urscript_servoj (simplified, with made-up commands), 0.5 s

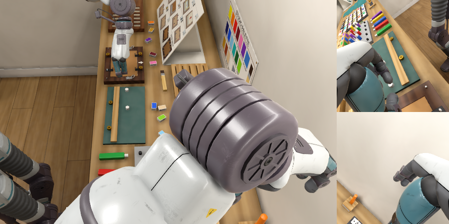R joints 26 75 20 111 77 -95 16, 518 -570 540, 0 0 -100, 100 0 0, 119, tips 21 -14 152, 30 130 154, 6 130 155. L joints 74 64 -96 107 -69 53 101, 473 242 70, 1 -1 -100, 28 96 -1, 11, tips 24 -36 133, 26 -80 135, 9 -55 93. Torso joints 563. Base. Camera 285 -734 988, 25 60 -76, 94 -34 4
right: servoj([0.4490, 1.3048, 0.3510, 1.9445, 1.3371, -1.6637, 0.2714])
right: rq_move(0)
right: set_thumb([0.021, -0.014, 0.152])
right: set_index([0.030, 0.130, 0.154])
right: set_middle([0.006, 0.130, 0.155])
left: servoj([1.2995, 1.1122, -1.6817, 1.8704, -1.2097, 0.9186, 1.7577])
left: rq_move(231)
left: set_thumb([0.024, -0.036, 0.133])
left: set_index([0.026, -0.080, 0.135])
left: set_middle([0.009, -0.055, 0.093])
set_torso([0.563])
set_base([0.000, 0.000, 0.0000])

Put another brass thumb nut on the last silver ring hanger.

left: servoj([1.2514, 1.0214, -1.7253, 1.9889, -1.3856, 0.7939, 1.9750])
left: set_index([0.026, -0.079, 0.135])
set_base([0.000, 0.000, 0.0002])
